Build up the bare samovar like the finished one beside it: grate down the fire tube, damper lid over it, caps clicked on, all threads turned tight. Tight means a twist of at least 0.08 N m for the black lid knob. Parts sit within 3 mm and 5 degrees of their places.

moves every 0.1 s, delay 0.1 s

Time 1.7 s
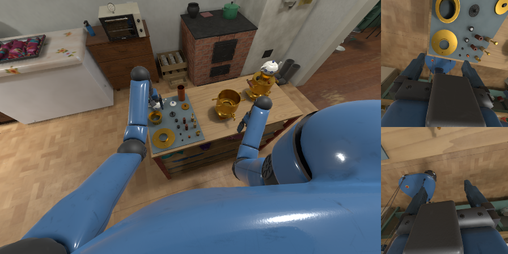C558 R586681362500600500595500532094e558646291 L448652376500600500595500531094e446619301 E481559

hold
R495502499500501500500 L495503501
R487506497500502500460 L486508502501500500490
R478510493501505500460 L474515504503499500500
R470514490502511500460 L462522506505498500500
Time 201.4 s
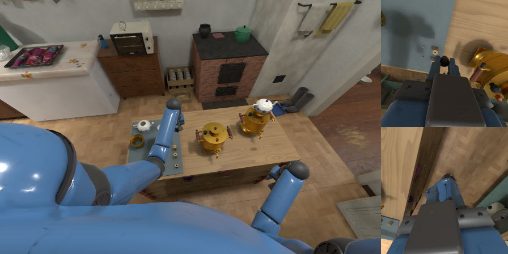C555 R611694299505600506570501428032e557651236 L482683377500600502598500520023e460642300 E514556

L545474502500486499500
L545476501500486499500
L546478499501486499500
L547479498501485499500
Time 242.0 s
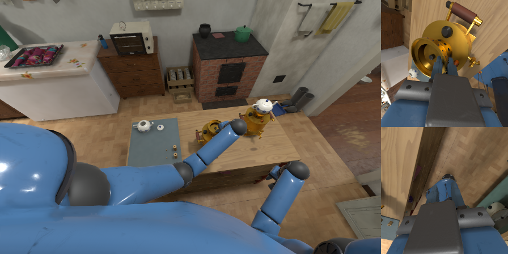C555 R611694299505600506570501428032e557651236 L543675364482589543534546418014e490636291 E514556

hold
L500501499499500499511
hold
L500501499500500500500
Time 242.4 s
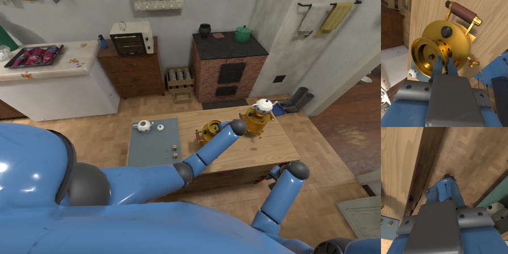C555 R611694299505600506570501428032e557651236 L543675364483589542534546418014e490636291 E514556

hold
hold
hold
L500498500
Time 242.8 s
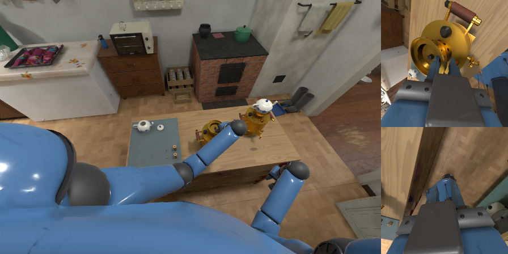C555 R611694299505600506570501428032e557651236 L543676364482589543534546418025e490636291 E514556

L501490496
L503482492
L503477492501498498500
L502475494502495495500
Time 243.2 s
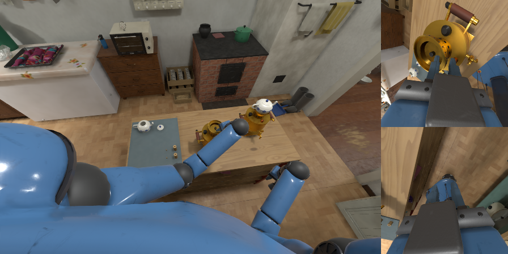C555 R611694299505600506570501428032e557651236 L544670362483589543535546418025e491636291 E514556

L498479500503491492500
L494484507504487490507
L491488512505486490500
L489490514505486491500
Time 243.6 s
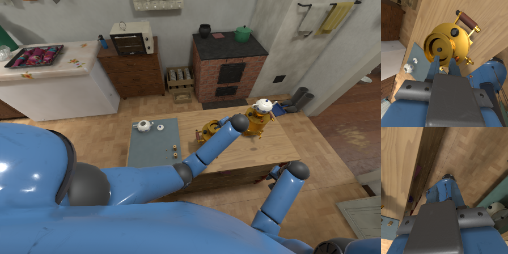C555 R611694299505600506570501428032e557651236 L542662363488588545553544428025e490637291 E514556

L486493517504485491500
L485495519503484492500
L483498522503484492500
L481500526503484492500
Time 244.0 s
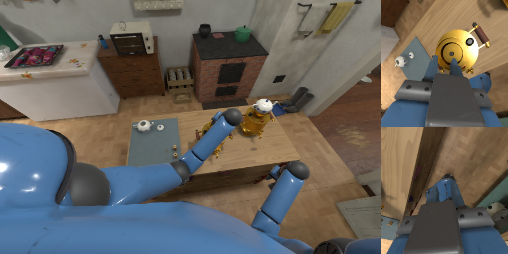C555 R611694299505600506570501428032e557651236 L536659371488587547573540445032e487637293 E514556

L479503528502484493500
L479505529502484493500
L478508529502484492500
L477510530502485491500
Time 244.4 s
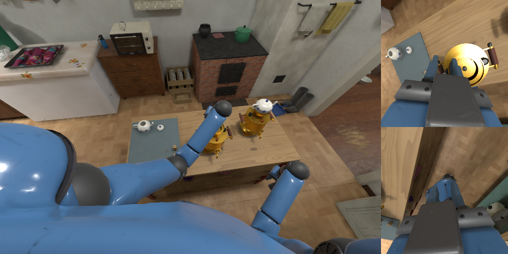C555 R611694299505600506570501428032e557651236 L527661383487587547589532467032e485636298 E514556

L477511530502485491500
L477512529502485490500
L477513529502486490500
L477514529502486490500
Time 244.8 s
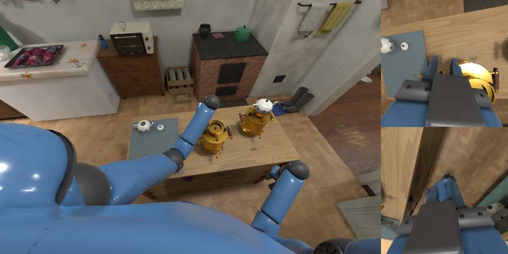C555 R611694299505600506570501428032e557651236 L517666397489588546598518489032e481634305 E514556

L476514530503487489500
L477514528504488489500
L482512522504490492500
L487508515503494496500
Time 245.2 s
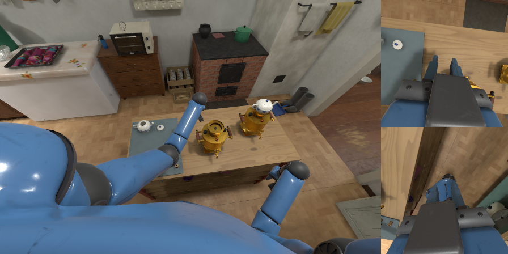C555 R611694299505600506570501428032e557651236 L508672408493588548600504507032e476633310 E514556

L494503507502497498500
L498500502
hold
hold
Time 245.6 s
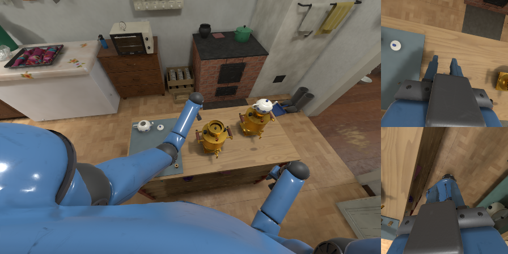C555 R611694299505600506570501428032e557651236 L504674413494586550599500514032e474632311 E514556

B500501500
B498505500
B496512500
B493521500
B491530500
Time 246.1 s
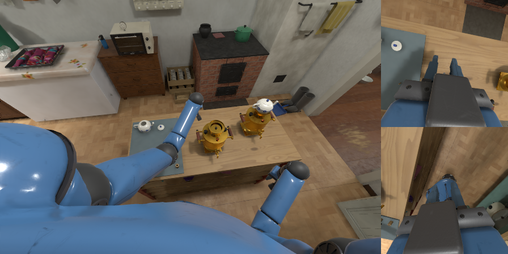C555 R610695299505600506570501428032e555651236 L504674412493586550599500513032e473632311 E514556

B489537500
B487542500
B485546500
B485548500
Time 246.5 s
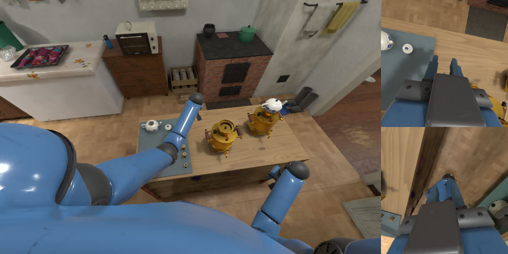C555 R611694299505600506570501428032e556651236 L504674412493586550599500513032e474632311 E514556

B485549500
B485548500
B485545500
B487542501
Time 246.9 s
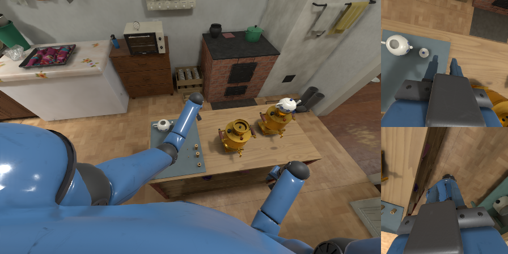C555 R611694299505600506570501428032e557651236 L504674413494586550599500513032e474632311 E514556

B489537501
B491531500
B493523500
B495514500
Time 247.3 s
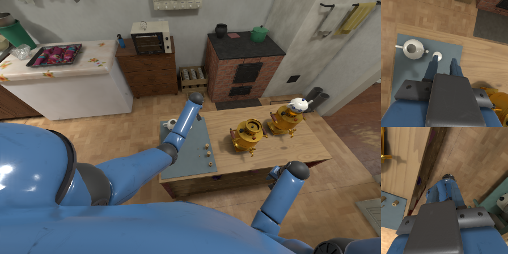C555 R611694299506600506570500428032e558651236 L505674413494586550599499513032e476632311 E514556

B498506500
hold
hold
hold
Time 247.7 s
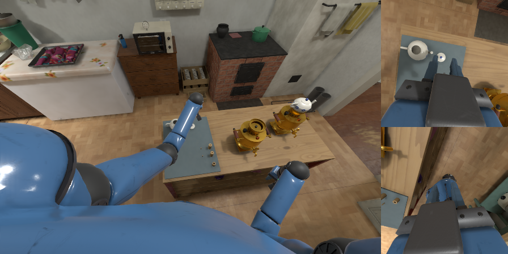C555 R611694299505600506570500428032e557651236 L505674413494586550599499513032e475632311 E514556

hold
hold
hold
hold
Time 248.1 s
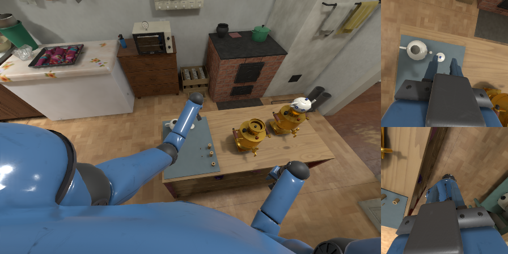C555 R611694299505600506570501428032e557651236 L504674412493586550599500513032e474632311 E514556

hold
hold
R500501500 L501501500
R500505500e500505500 L500505500e500505500
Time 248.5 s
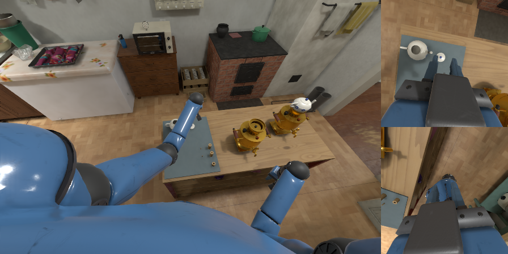C555 R611694299505600506570501428032e557651236 L504674413494586550599500513032e474632311 E514556

R499511500e500512500 L499511500e500512500
R500517500e500518500 L499517500e500518500
R500522500e500520500 L500522500e500521500
R500525500e499521499 L500525500e500521499
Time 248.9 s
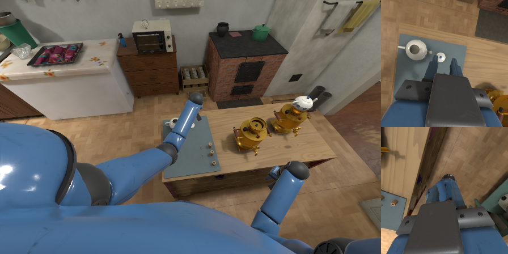C555 R611695299505600506570501428032e557651236 L504675413494586550599500513032e474632311 E514556

R500524500e499520499 L500524500e500521499
R500521500e500520500 L500521500e500520500
R500519499e500520500 L500519499e500520500
R500518499e500520500 L500517499e500520500
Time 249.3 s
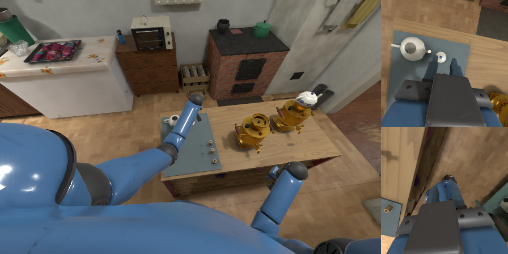C555 R611696299505600506570501428032e556651236 L504676413493586550599500513032e474632311 E514556

R500518500e500520500 L500518500e500520500
R500519500e500520500 L500520500e500520500
R500521500e500520500 L500521500e500520500
R500520500e500520500 L500520500e500520500
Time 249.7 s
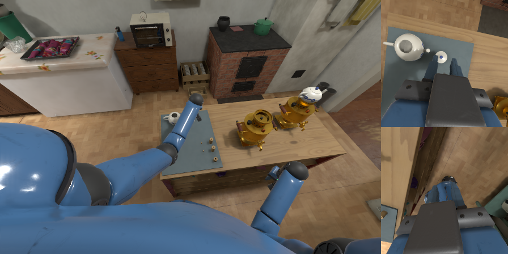C555 R611696299505600506570501428032e557651236 L504676413494586550599500513032e474632311 E514556

R500519500e500520500 L500519500e500520500
R500519500e500520500 L500518500e500520500
R499520500e500520500 L500519500e500520500
R500517500e500520500 L500517500e500520500
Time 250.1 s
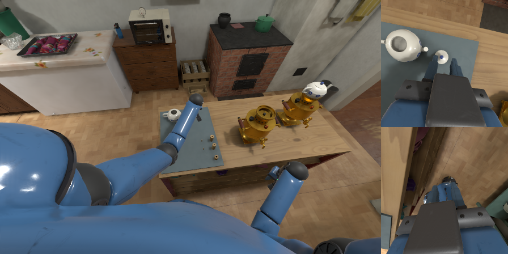C555 R611696299505600506570501428032e557651236 L504676413494586550599500513032e474632311 E514556

R500512499e501520501 L500512500e500519500
R500506500 L500506500
R500501500
hold
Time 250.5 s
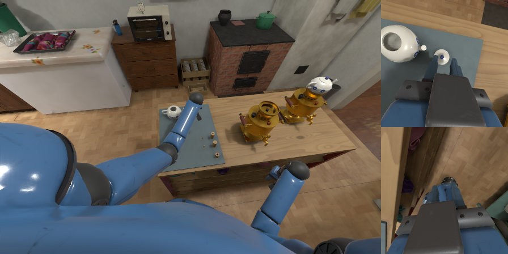C555 R611694299505600506570501428032e557651236 L504674412493586550599500513032e474632311 E514556

hold
hold
L498508501
L496517503
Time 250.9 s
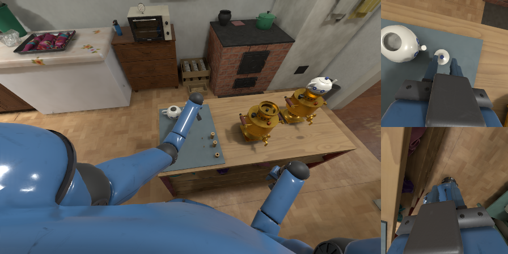C555 R611694299505600506570501428032e557651236 L504674413494586550599500513032e474632311 E514556

L496522505
L496522506
L497518506
L498513506500500500468
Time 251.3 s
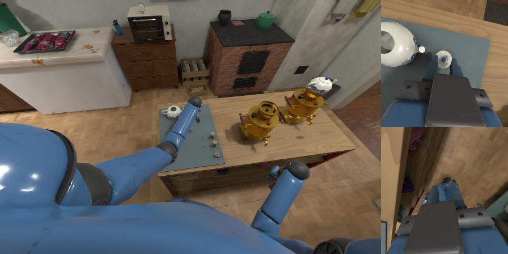C555 R611694299505600506570501428032e557651236 L503683415493586550599500513032e474632312 E514556

L499508504
hold
L500500501
hold
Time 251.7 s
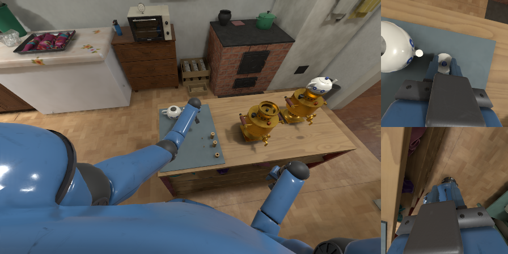C555 R611694299505600506570501428032e557651236 L502687416493586550599500513023e474630314 E514556

hold
hold
hold
L500490499
L499479500
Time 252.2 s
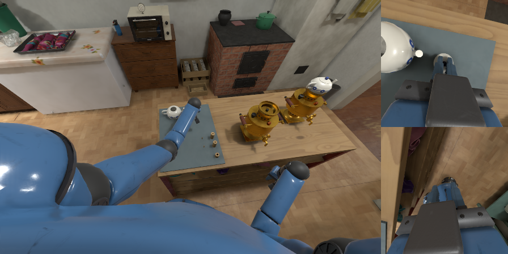C555 R611694299505600506570501428032e557651236 L502687417493586550599500513011e474630314 E514556

L494467501501496499500
L488460501502491498500
L479464499503487500500
L470474498502484503500
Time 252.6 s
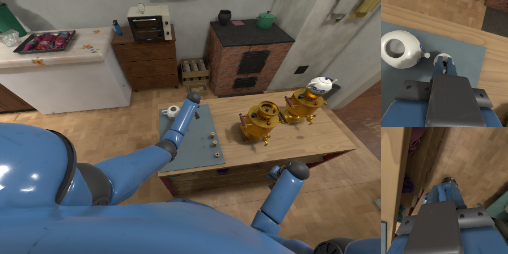C555 R611694299505600506570501428032e557651236 L500676417492586551598498517011e473631314 E514556

L464485498501482503500
L461493498499482502500
L459501498498483501500
L460504499498484499500
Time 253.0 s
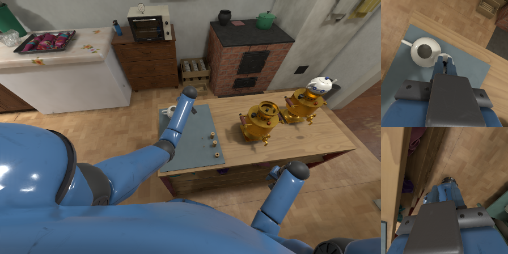C555 R611694299505600506570501428032e557651236 L487666416478584549591500541011e471631315 E514556

L469505499498488498500
L480504500499493498500
L490502500500496499500
hold
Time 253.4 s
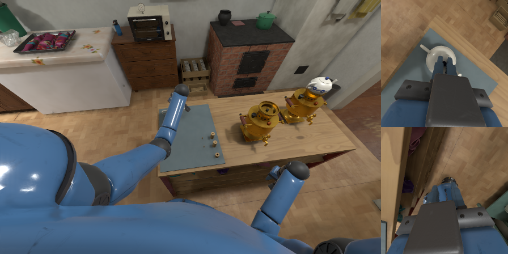C555 R611694299505600506570501428032e557651236 L471668416470586541580500560011e467631316 E514556

L500500499
hold
hold
hold
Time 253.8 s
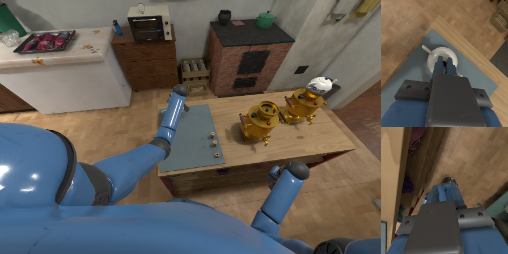C555 R611694299505600506570501428032e557651236 L470669416470586540579500561011e466631316 E514556

hold
L500501500
L500502500499500501500
L500505499
L500506500
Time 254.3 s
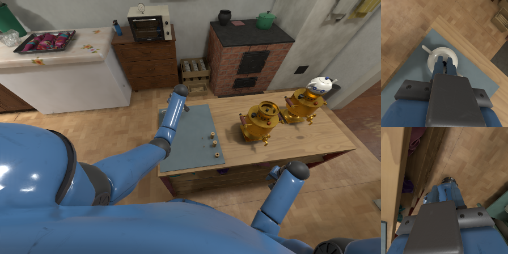C555 R611694299505600506570501428032e557651236 L470669416469586539579501561011e467631317 E514556

L500507500
L500507500
hold
hold
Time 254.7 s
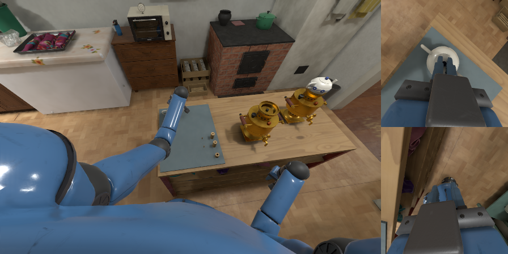C555 R611694299505600506570501428032e557651236 L470672416469586539579501561011e467631316 E514556

hold
hold
L500501499500500500513
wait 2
L500501500
hold
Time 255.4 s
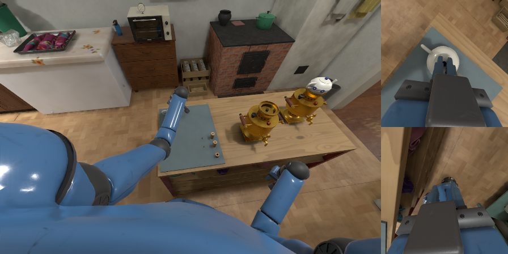C555 R611694299505600506570501428032e557651236 L470672416469586540579501561011e467631316 E514556

hold
L501494498
L504486494
L503483492500497497500
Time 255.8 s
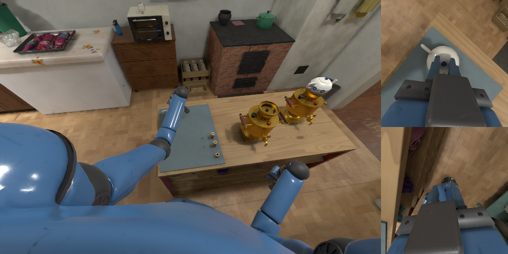C555 R611694299505600506570501428032e557651236 L470672415469586539579501561024e467631316 E514556

L497486494498491493500
L491490497497488490508
L490493498496487488500
L490495499496487488500
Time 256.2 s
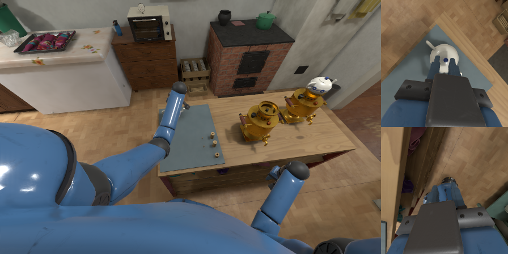C555 R611694299505600506570501428032e556651236 L469666413473590534572495569024e465630317 E514556

L490496499496487489500
L490498499496486489500
L490499499496486488500
L490501499496487488500
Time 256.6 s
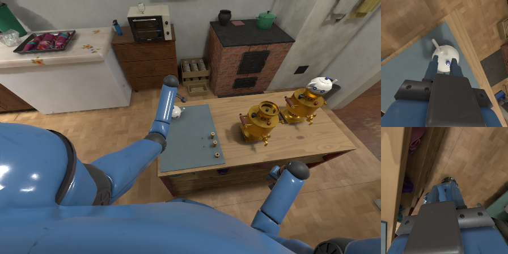C555 R611694299505600506570501428032e557651236 L465664412483596524555489583032e461627322 E514556

L489502500495487489500
L489503500495487489500
L490504500495487489500
L490504500495487490500
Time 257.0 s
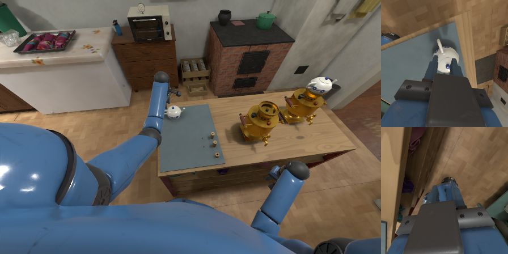C555 R611694299505600506570501428032e557651236 L460665412497599515534487593032e456624326 E514556

L490505499495486490500
L490507499495486490500
L491509500495486490500
L491511500495487490500
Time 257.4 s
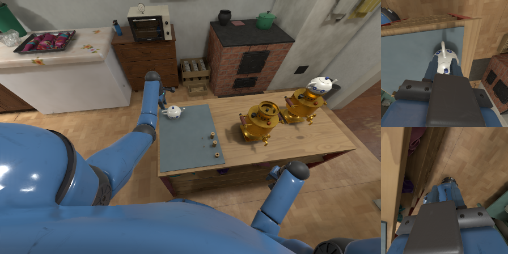C555 R611694299505600506570501428032e557651236 L456668412510599508512491599032e451621329 E514556

L491512499495487490500
L493511499496488492500
L496510499497492495500
L498508499498495497500
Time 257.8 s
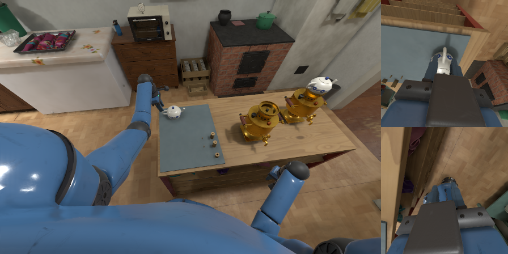C555 R611694299505600506570501428032e557651236 L453673412522598504494498600032e445619330 E514556

hold
hold
L501500500
hold
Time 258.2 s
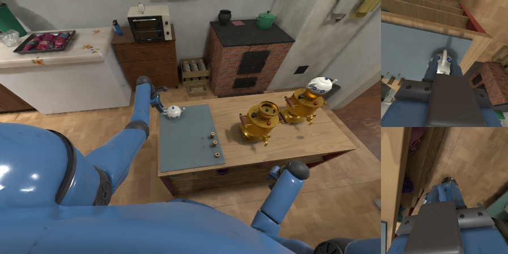C555 R611694299505600506570501428032e557651236 L452675412525597503487501599032e444619331 E514556

hold
hold
L502508501
L505517501501500499500
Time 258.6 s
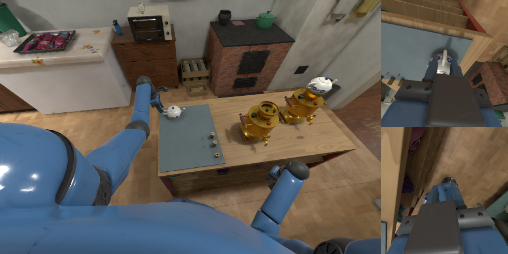C555 R611694299505600506570501428032e557651236 L452676412525597503487500599032e444619331 E514556

L507521501
L506522501
L505519501
L504515500500500500468
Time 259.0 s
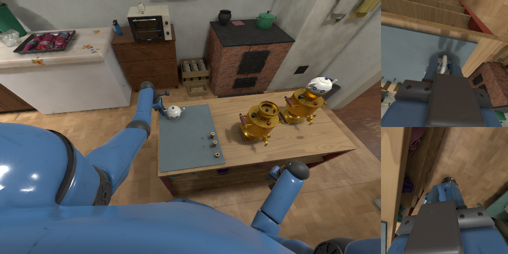C555 R611694299505600506570501428032e557651236 L455685412526596503487500599032e445618331 E514556

L503508500
L501503500
L500501500
hold
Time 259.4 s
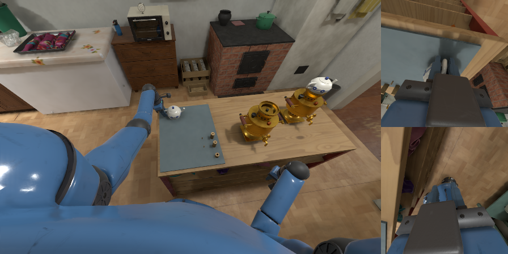C555 R611694299505600506570501428032e557651236 L456689413526596503487500599015e446617332 E514556

hold
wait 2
L500490500
L504480499
L519475496497503501500
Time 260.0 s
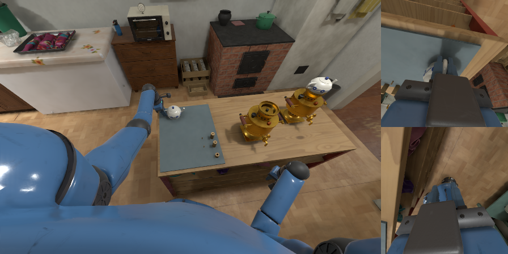C555 R611694299505600506570501428032e557651236 L456688413526596503487500599013e446617332 E514556

L534474493494506501500
L542473492494506501500
L545474491494505502500
L545474490494505502500
